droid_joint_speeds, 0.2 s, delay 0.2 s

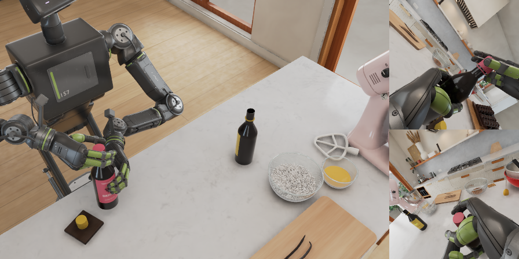R joints 117 65 -104 123 78 -30 100, 479 -103 271, 10 86 -50, 99 -11 1, 44, tips 16 19 124, 22 78 125, 5 78 125, -10 43 63, -22 40 55. L joints 42 14 -66 113 155 51 -28, 483 -140 165, 34 -94 2, -94 -34 -3, 52, tips 13 -17 124, 20 -83 125, 3 -83 125, -13 -84 122, -29 -85 109. Torso joints 427. Camera 1150 -375 1044, -53 46 -71, 65 76 1

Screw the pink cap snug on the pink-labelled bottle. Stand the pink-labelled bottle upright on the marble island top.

[0.06, 0.07, 0.02, -0.07, 0.33, -0.04, -0.32, 0.45, -0.005, -0.028, -0.003, 0.004, 0.024, 0.001, -0.002, 0.021, 0.000, 0.000, -0.007, 0.010, -0.001, 0.000, 0.009, 0.00, 0.00, 0.00, 0.00, 0.00, 0.00, 0.00, 0.61, 0.000, 0.000, 0.000, 0.000, 0.000, 0.000, 0.000, 0.000, 0.000, 0.000, 0.000, 0.000, 0.000, 0.000, 0.000, 0.000]
